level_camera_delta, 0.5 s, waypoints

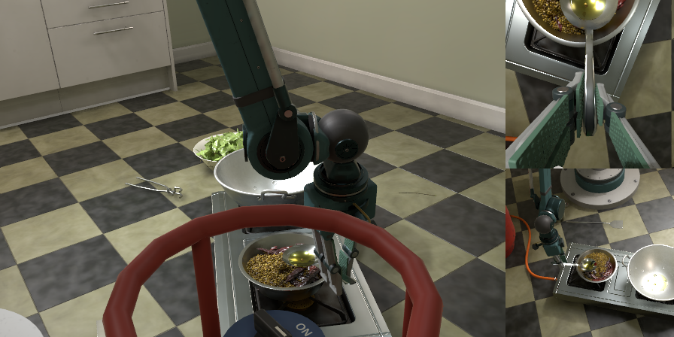R 124 621 815, 1 99 15, 91 -7 40, 16. Camera 865, -3 43 90, 100 6 0

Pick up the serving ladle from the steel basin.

R500470500500500499485
